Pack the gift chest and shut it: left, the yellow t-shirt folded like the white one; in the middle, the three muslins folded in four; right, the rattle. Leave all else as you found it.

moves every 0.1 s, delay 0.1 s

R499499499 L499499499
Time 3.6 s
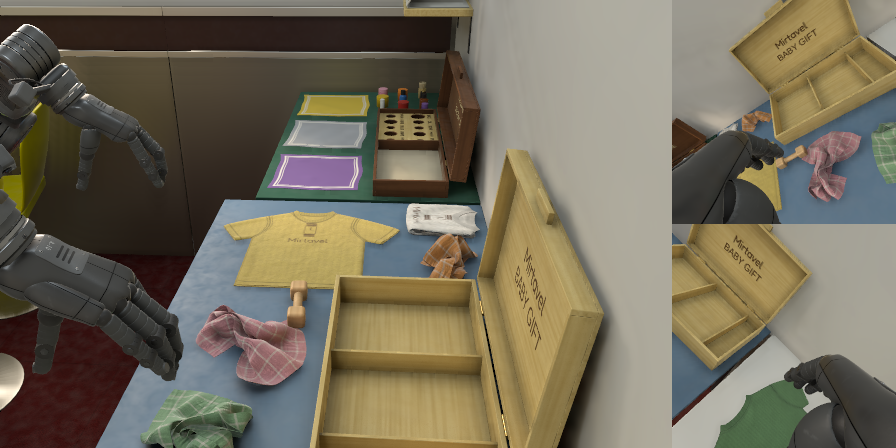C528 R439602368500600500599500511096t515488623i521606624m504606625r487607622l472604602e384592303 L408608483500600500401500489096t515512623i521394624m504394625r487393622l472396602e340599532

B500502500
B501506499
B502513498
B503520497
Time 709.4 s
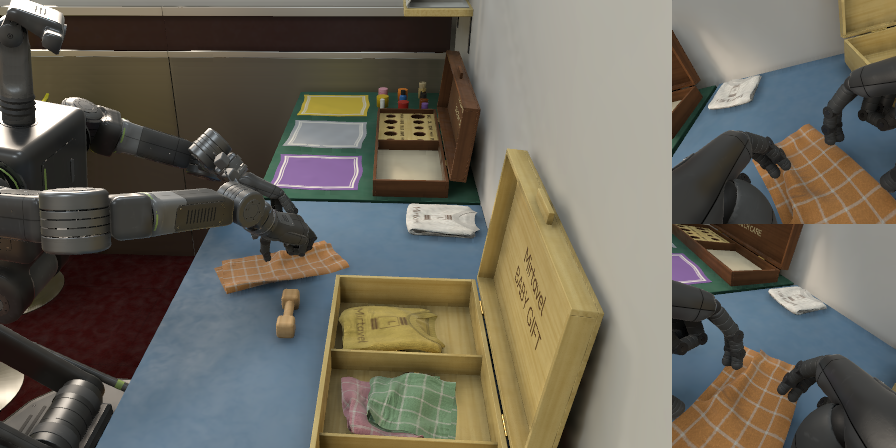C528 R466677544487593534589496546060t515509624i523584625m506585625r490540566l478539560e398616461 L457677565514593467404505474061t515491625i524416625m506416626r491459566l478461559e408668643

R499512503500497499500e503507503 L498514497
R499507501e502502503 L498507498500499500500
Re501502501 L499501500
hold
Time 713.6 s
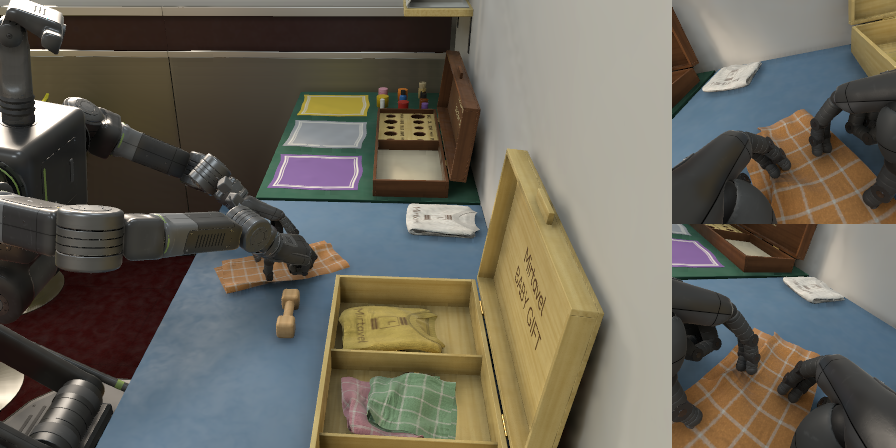C528 R466688545486593533587495549060t515509625i523584625m506584626r490540566l478539560e400621462 L458687562517591463405506470061t515491625i524416625m506416626r491459566l478461559e404674643

Rt500510499i500494500m500494499r500500497l501500497 L500500499
Rt500514499i500493500m500493499l501500497
R499502501t500510499i500494500m500494500r500500497
Ri500495500m500495500r500500497l501500497
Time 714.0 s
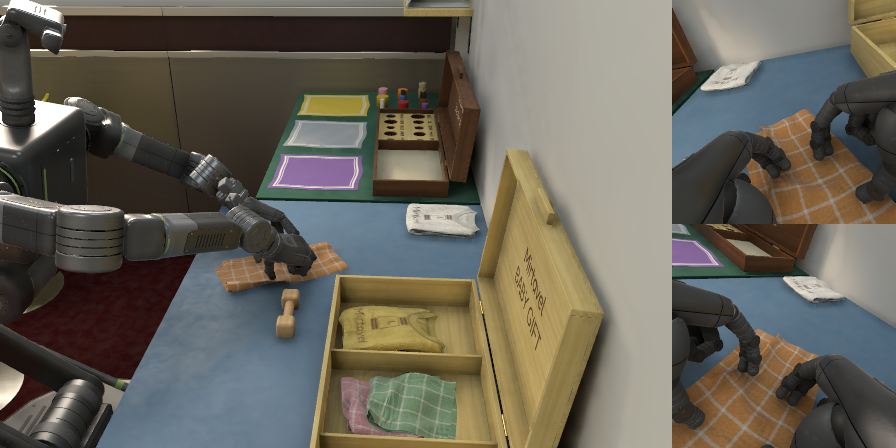C528 R465689545486593533587495549045t516518624i523577625m506578624r490540563l479539557e400621462 L458688562516591462405505470061t515491625i524416625m506416626r491459566l478461559e404674643

Ri500496500m500495501r500500497
R498502500t499499501l500501498
R497503499r500501499
Ri500499500m500497500r499501500l500501501
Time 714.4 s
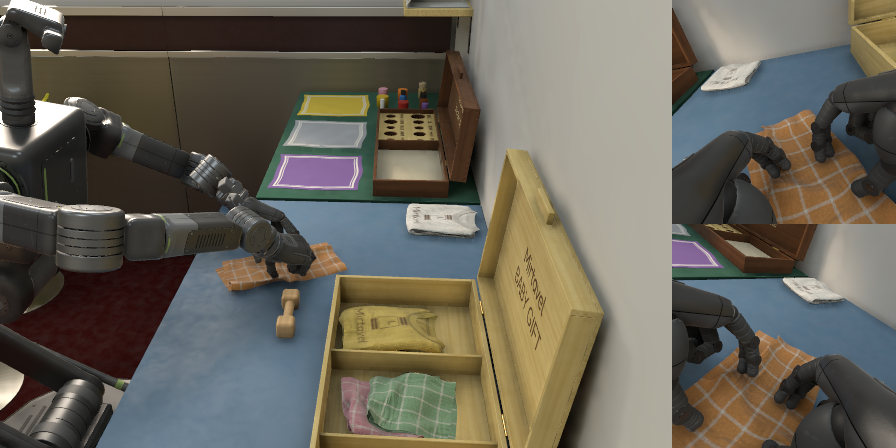C528 R466689545487593534587494549038t515520624i523572625m506575625r490540560l479540554e400621463 L458688562516591462405505470061t515491625i524416625m506416626r491459566l478461559e404674643

Ri500498500m500497500r499501502l500500502
R498503500m500497500
Rt499499500r500500502l500499502
R498504500r500500502
Rm500498500l500500502 L499498500
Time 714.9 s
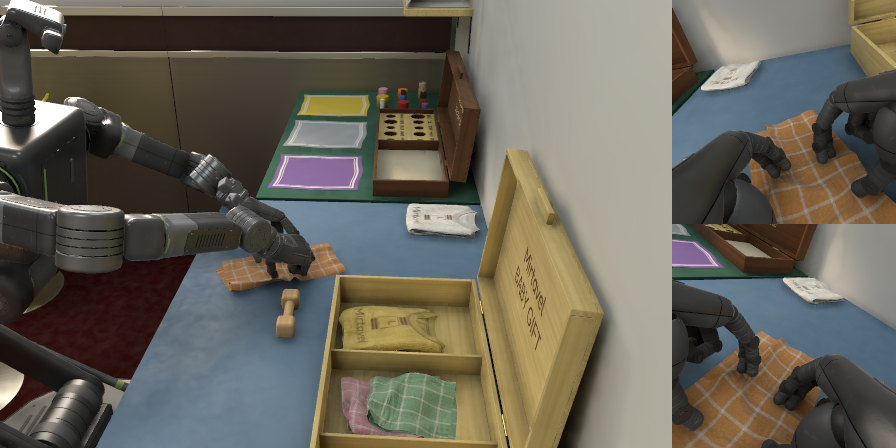C528 R466689545487593534587495549036t516521624i523570625m507572625r490541563l478539557e400621462 L458688562516591462405505470061t515491625i524416625m506416626r491459566l478461559e404674643

R498503500r500500502 L499497500
L499496500
L499496500
L499497501501501500500
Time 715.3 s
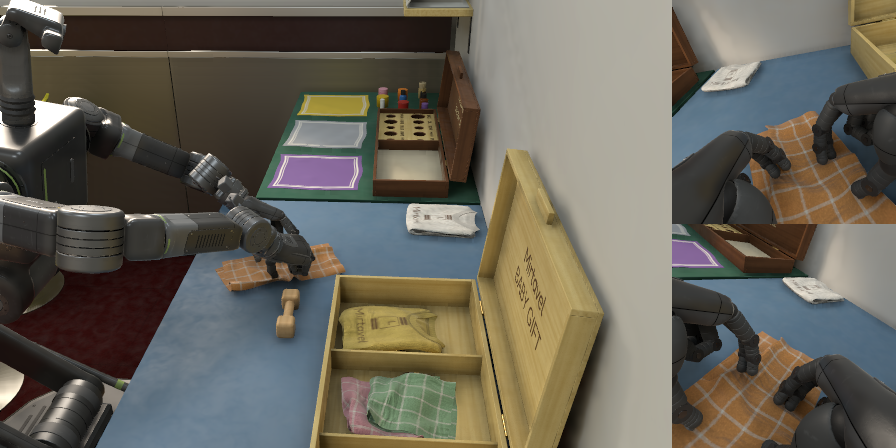C528 R466689545487593534587495549036t516520624i523570625m507572625r490541565l478540558e400622463 L458687562516591462405505470061t515491625i524416625m506416626r491459566l478461559e404673643

L498498502502501500500
L498499503502500500500
L498501502502499500500
L499502501
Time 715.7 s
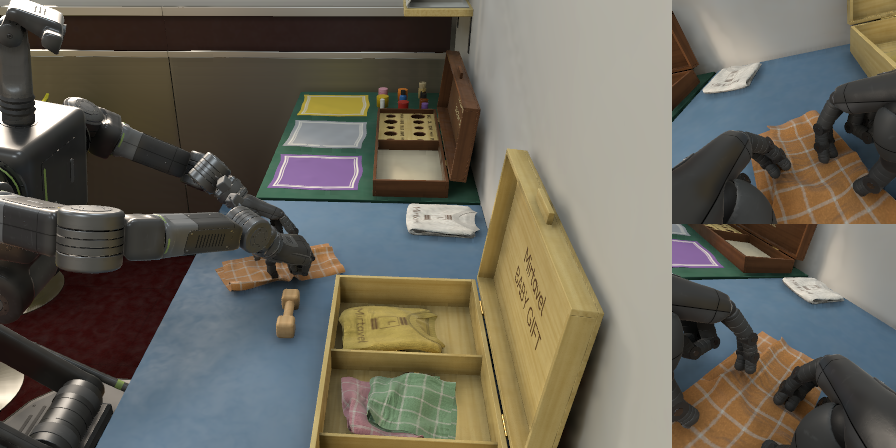C528 R466689545487593534587495549036t516520624i523570625m507572625r490541565l478540558e400622463 L458687563516592465405505471061t515491625i524416625m506416626r491459566l478461559e405673643

L499502500501500501500
hold
L500500500
L500500500
